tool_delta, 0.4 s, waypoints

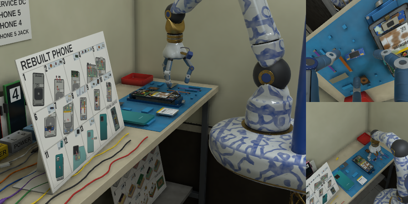R 82 414 1548, 1 100 4, -100 1 -6, 76, tips 0 -46 147, 39 23 147, -40 23 146. Base. Camera 477, 0 31 95, 100 0 0

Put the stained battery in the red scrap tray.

R585533499510506554499t500501500i500500500m500500500 B500500500
